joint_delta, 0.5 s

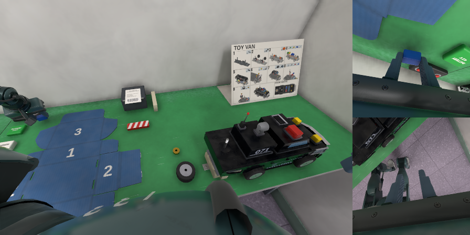R joints 114 72 -87 133 -67 103 62, 301 -264 276, 1 0 -100, 3 -100 0, 31. L joints 68 86 -96 60 -91 39 27, 387 761 41, 32 36 -88, -73 68 1, 35. Torso joints 383. Base. Head 16 46. Camera 107 22 512, 67 19 -72, 27 -96 0

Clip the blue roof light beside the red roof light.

L528578558747345588640465 E499500
